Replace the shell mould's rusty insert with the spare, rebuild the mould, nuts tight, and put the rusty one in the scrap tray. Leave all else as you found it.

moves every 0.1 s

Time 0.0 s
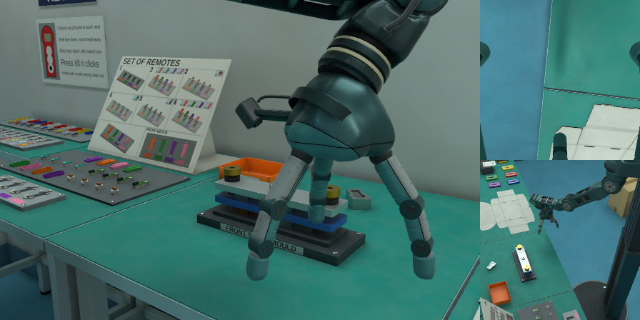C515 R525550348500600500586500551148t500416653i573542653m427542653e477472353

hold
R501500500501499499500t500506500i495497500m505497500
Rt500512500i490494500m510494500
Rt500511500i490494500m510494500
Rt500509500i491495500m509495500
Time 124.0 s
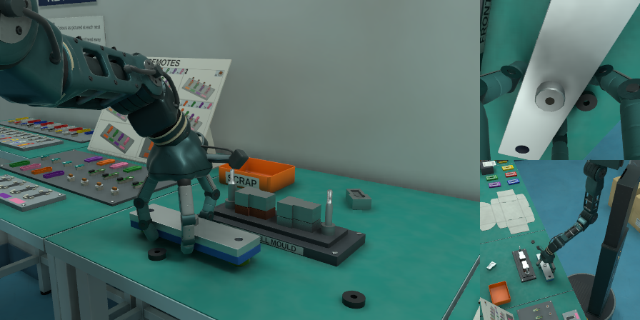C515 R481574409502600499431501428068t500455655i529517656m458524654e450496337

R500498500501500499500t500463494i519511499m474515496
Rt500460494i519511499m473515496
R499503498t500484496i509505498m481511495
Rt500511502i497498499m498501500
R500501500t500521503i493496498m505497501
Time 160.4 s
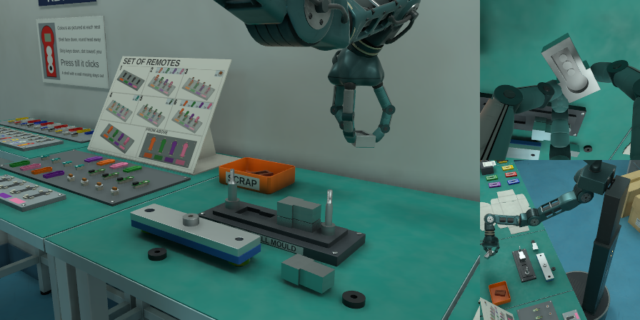C515 R555544455500600500554500416019t500495650i537522652m495503652e518493393

R500479500e500479500
R500478500e500479500
R499477500e500480500
R500478500e500480500
R500479499e500481500
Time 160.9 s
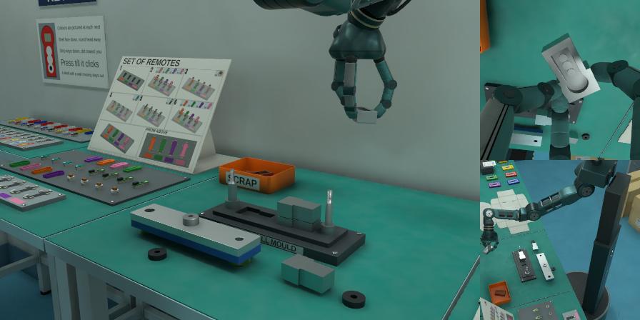C515 R555533455500600500554500416019t500495650i537522652m495503652e518482394

R500480499e500481500
R500480500e500480500
R500479500e500480500
R500479500e500480500
R499479500e500480500
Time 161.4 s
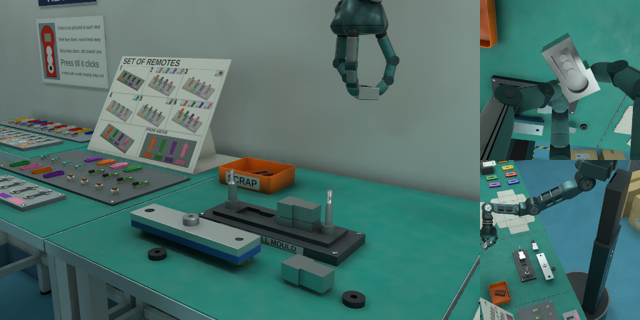C515 R555523455500600500554500416019t500495650i537522652m495503652e518471394

R499479499e500480500
R500480500e500480500
R500485500e500481500
R500490500e500488500
Re500496499
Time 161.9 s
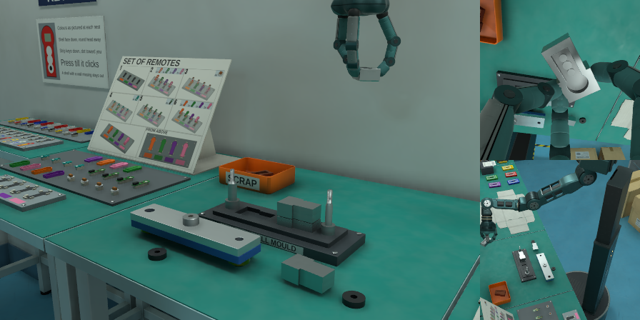C515 R555515455500600500554500416019t500495650i537522652m495503652e518461393

hold
hold
B499500500
B491500499
B477500499
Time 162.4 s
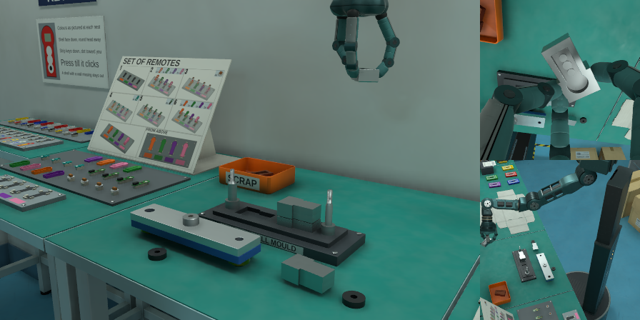C515 R554516454499600500554500416019t500495650i537522652m495503652e516461393

R497497499 B467500498
B467500498
B479500498
hold
hold
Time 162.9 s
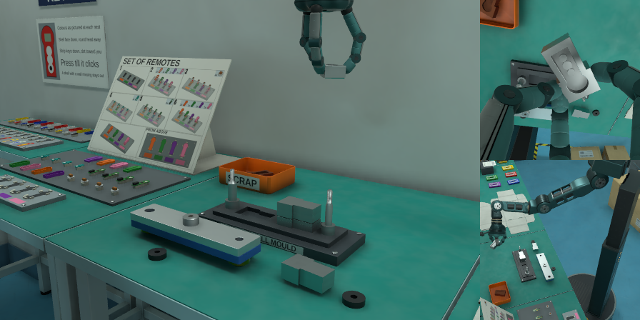C515 R540514452501600500553500415019t500495650i537522652m495503652e504461392

hold
hold
hold
hold
hold
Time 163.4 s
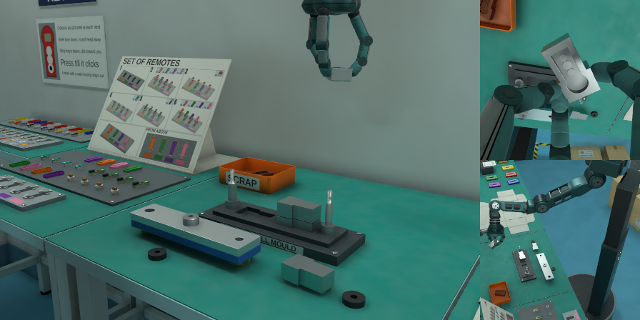C515 R541514453500600500553500415019t500495650i537522652m495503652e505461392

hold
hold
R502501500500499500500
R496501499499492499500
R492502498497483497500
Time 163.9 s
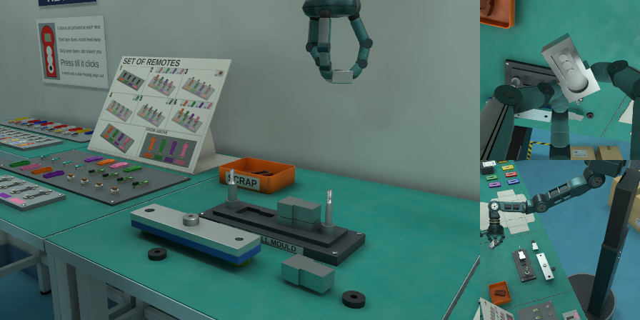C515 R542516452501600499560499420019t500495650i537522652m495503652e505460392

R491505497497476496500
R491508496497471496500
R492509496498469496500
R492509496498469496500
R491509496498469495500
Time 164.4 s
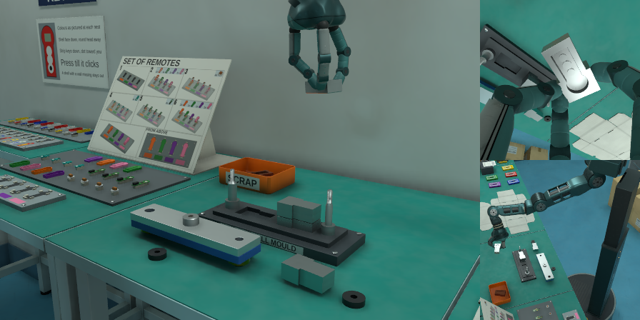C515 R538521450510599496592489463019t500495650i537522652m495503652e504455397

R490508497499468494500
R492508499500469494500
R495509501500469494500
R497509502500469494500
R498509503501469494500
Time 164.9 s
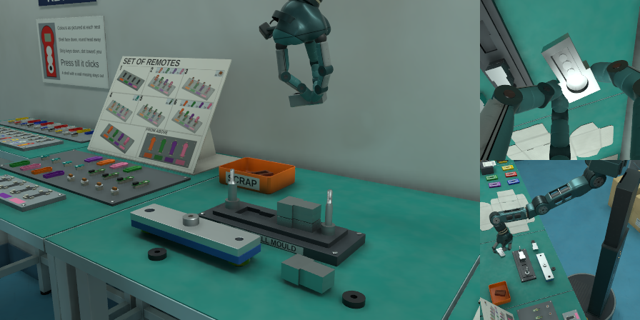C515 R535526451521598505596478519019t500495650i537522652m495503652e499456400

R497509503502469496500
R496508502502469497500
R495508499501469499500
R494509498500468501500
R493508496499468502500
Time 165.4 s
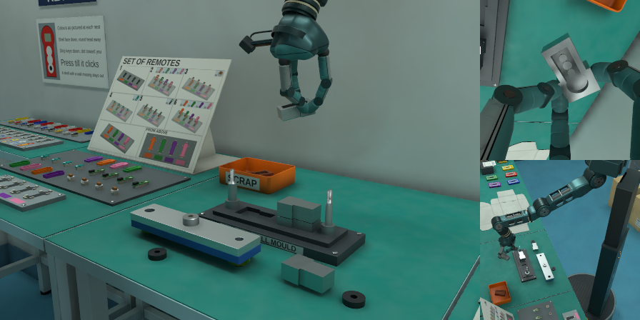C515 R533531451517597518573475564019t500495650i537522652m495503652e497458401

R491508494498469502500
R490509492497469502500
R489509492496469502500
R489509492496469502500
R490508493496469501500
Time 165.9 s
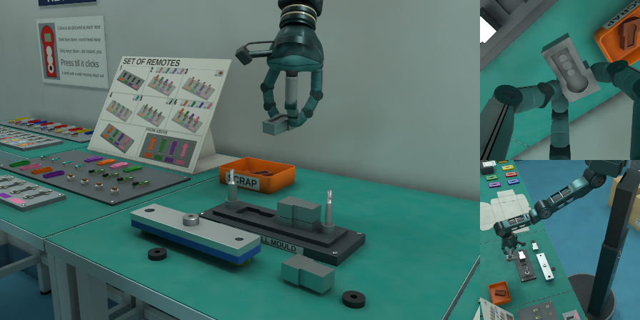C515 R527537447501598517520483596019t500495650i537522652m495503652e494460401

R491508494497468500500
R490509494497468500500
R488509492496469500500
R487509490495469499500
R486509489495469499500
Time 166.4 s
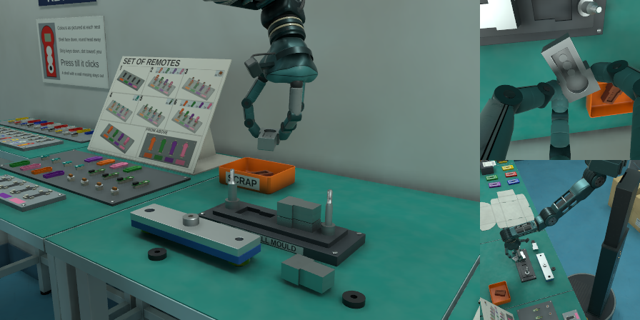C515 R521542444495599509469489594019t500495650i537522652m495503652e486471399

R486509489496469498500
R487509491496468498500
R488509492496468497500
R490509495497469497500
R490510496498469498500
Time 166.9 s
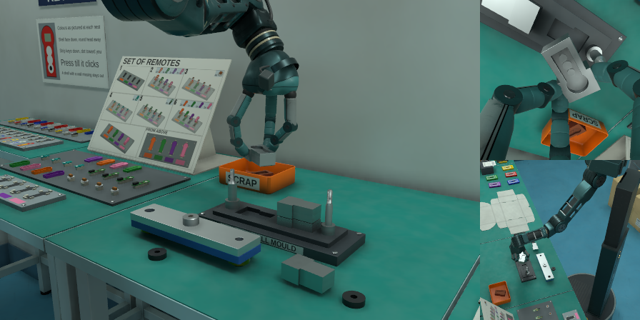C515 R514547439497600499418498557019t500495650i537522652m495503652e475485391

R491513496499469498500
R491518495499470498500
R493526495500474499500
R494534497500480500500
R496535498500489501500t500533472
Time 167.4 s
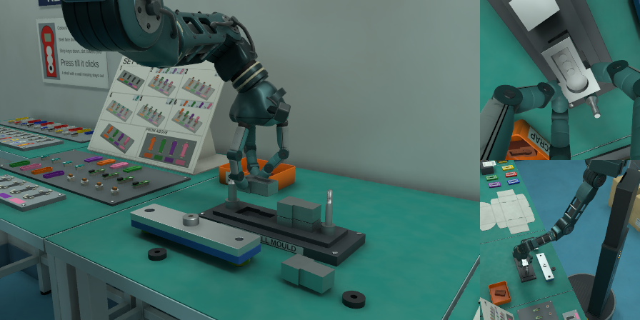C515 R511561437500600497401501514019t500495650i537522652m495503652e468494381

R498530500
R500517500
R500505500
R500498500500500499500
R500498499
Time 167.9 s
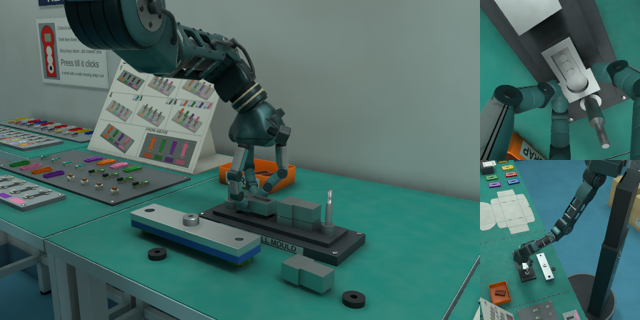C515 R510568437500600497401501513019t500495650i537522652m495503652e468494382

hold
R500499500
R499501501
R498503502
R498504501
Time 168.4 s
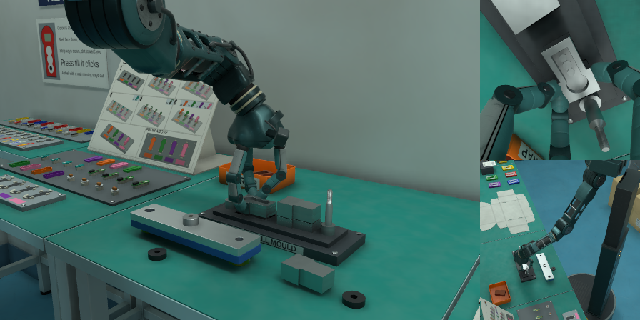C515 R510569437500600497401501513019t500495650i537522652m495503652e468493382

R499503500
R500503499
R500503499
R500503500
hold
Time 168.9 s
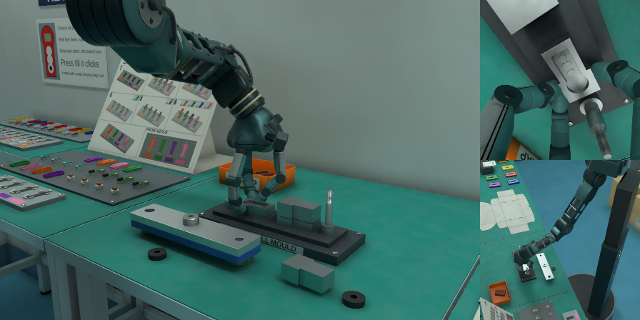C515 R510570437500600497401501513019t500495650i537522652m495503652e468493383

hold
hold
R500501499t500518487i465480484m530483470
Rt500483503i509505500m498501497
Ri524514499m488507501
Ri526515499m487508502
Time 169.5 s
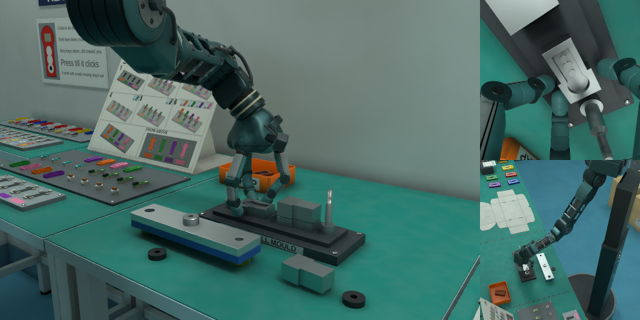C515 R510571437500600497401501513042t500482652i550529652m490506651e468493383

Rt500494501i517510498m485509502
Rt500495501i496498500m490506502
Rt500495501i488493501m491505501
Ri488493501m493504501
Rt500500499m496503502
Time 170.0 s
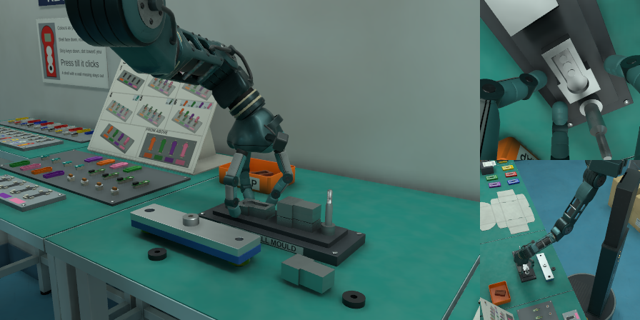C515 R510571437500600497401501513056t500475653i551529652m478513652e468493383

Rt500504499m500500502
Ri498499500m504497502
Rt500502500m508496502
R500500499m510494500
R501492499m510494498
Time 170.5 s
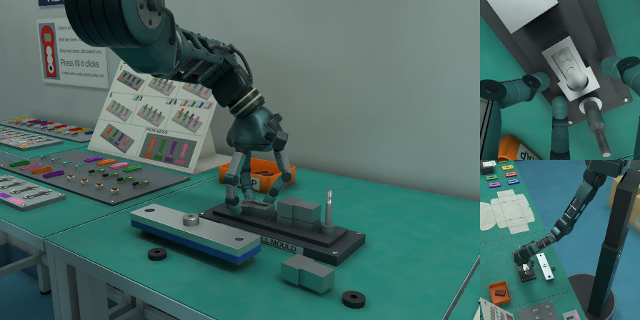C515 R510570437500600497401501513045t500479652i547527652m485509654e468493383

R501483499500501500500m507496496
R501478495500510500500i501500500m498501498
R500481490501521500500m494504500
R501487487501530500500m493504501
R501495486501532500500m495503501
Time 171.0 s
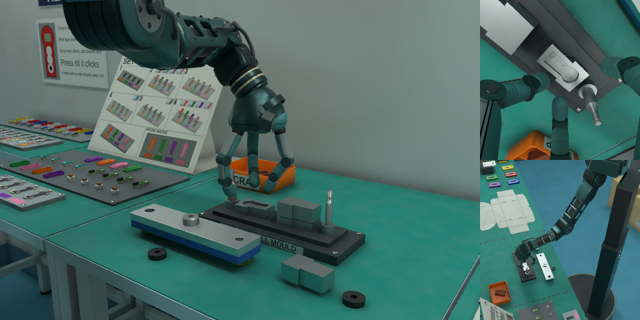C515 R510561433500600499411500545047t500479652i547527652m483510652e468494381

R501505490501525500500
R501512494501515500500
R500509497500507500500
hold
hold
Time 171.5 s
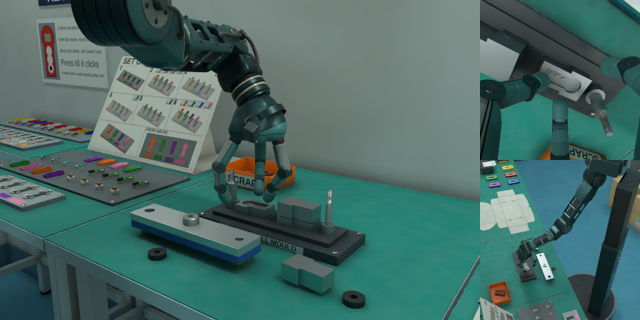C515 R510564431500600500421500562048t500479652i547527652m482511652e470493383

hold
Rt500505500i481489500m505497500
Ri485492503
Ri486492503
Rt500502500i485492501
Ri483490499
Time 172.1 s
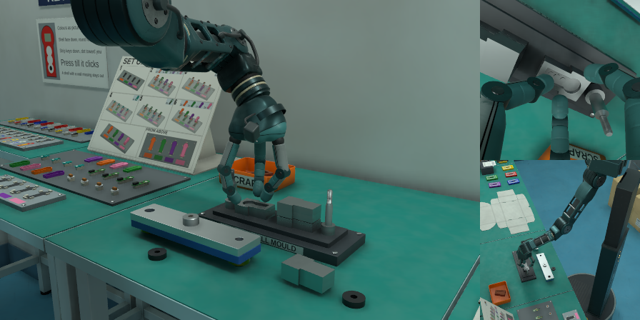C515 R510564431500600500421500561028t500484652i530518655m486508652e470493383

Ri483490497
hold
hold
hold
R499506500t500501500m501499500
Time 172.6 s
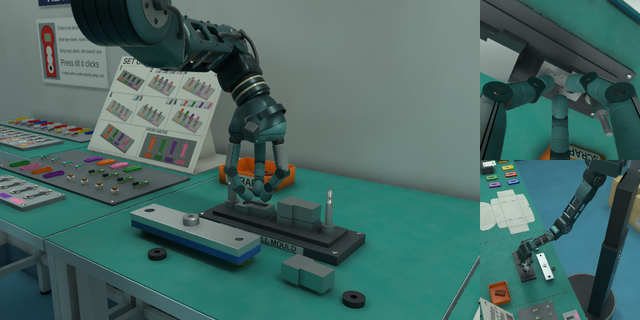C515 R510564431500600500421500561015t500484652i514508652m486508652e470493383

R498511499t500508496i490494494m511494494
R498512499t500502500i498499500m501499500
R499511499t500507496i491495495m509495495
R500512499t500514492i483490489m517490489
R500513499t500521487i476486482m524486481
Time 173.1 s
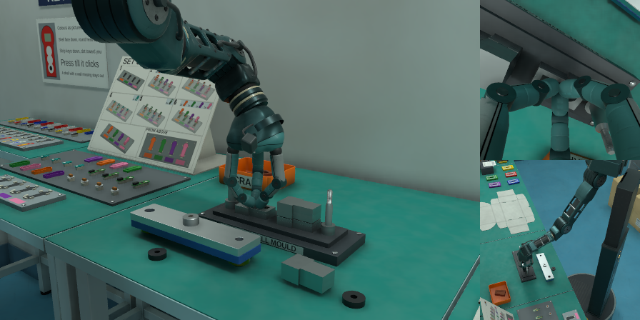C515 R509569430500600500421500561000t500491649i506503647m494503648e470492384

R501512499t500515491i482490488m519489485
Rt500516490i480489486m521488483
Rt500515491i482489488m520489485
R501509498t500494503i508504506m495503504
R501502499t500502499i497499500m505497498
R501495500t500511494i488493493m514492491
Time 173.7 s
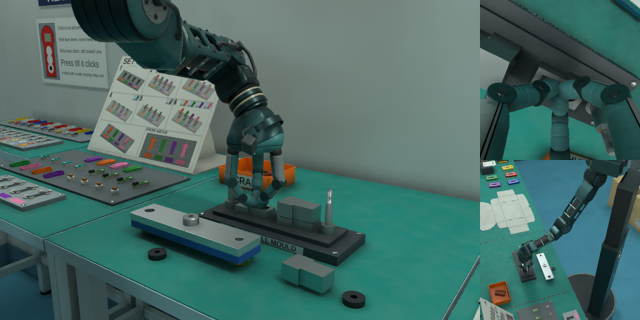C515 R509569431500600501421500561000t500490650i506503647m494504649e470492384

R501488500t500517490i483490488m520489485
R501482500t500514492i484491489m518490487
R500487499t500494503i506504505m494504504
hold
R500499500t500494503
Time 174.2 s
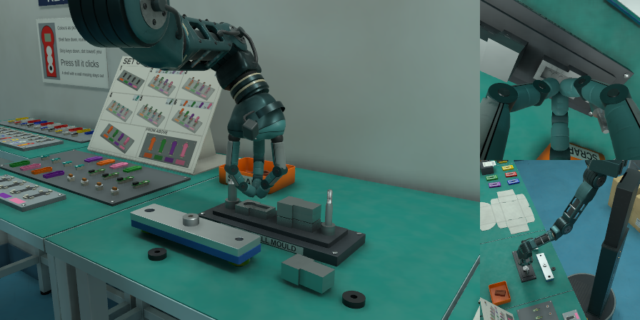C515 R510563430500600500421500561004t500489651i509505651m491505651e470493382

hold
hold
R500495500e500495500
R499487500e500487500
R500481500e500481500
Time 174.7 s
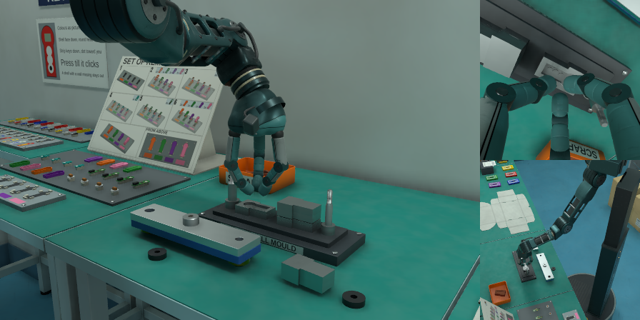C515 R510561431500600500421500561010t500486653i512507652m488507653e470491382

R500481499e500479500
R500486499e500484500
R500494500
hold
hold
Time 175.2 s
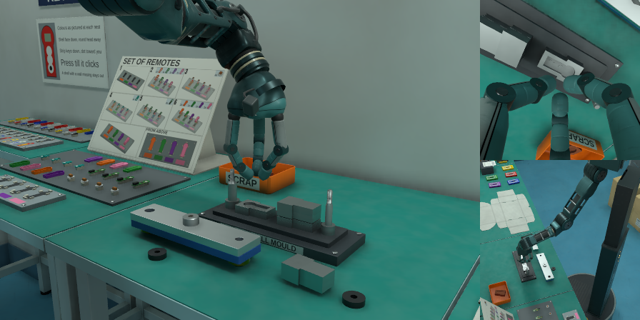C515 R510555431500600500421500561010t500486653i512507652m488507653e470484382

hold
hold
R505502487500496500500
R511505473500492500500
R515507461500489500500
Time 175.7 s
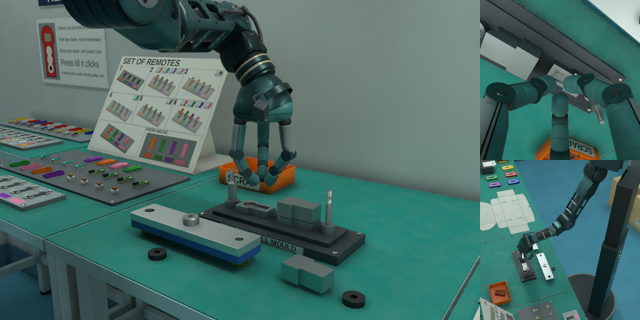C515 R513556424500600500417500555010t500486653i512507652m488507653e469488377

R518508454500488500500
R519509451500487500500
R520510452500487500500
R519514453500487500500
R517517456500488499500
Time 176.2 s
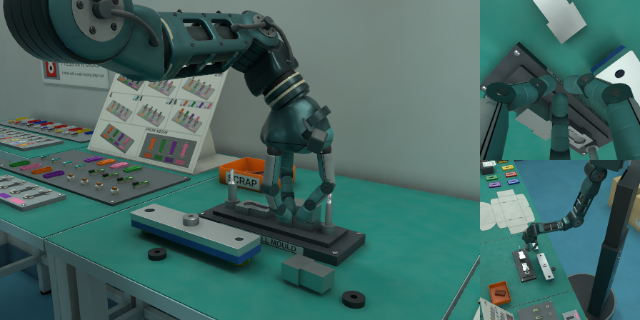C515 R523562398499600500406499534011t500486653i512507652m488507653e464496356

R514516464500490499500
R511513473500492499500
R506507485
R502503495500499500500
hold
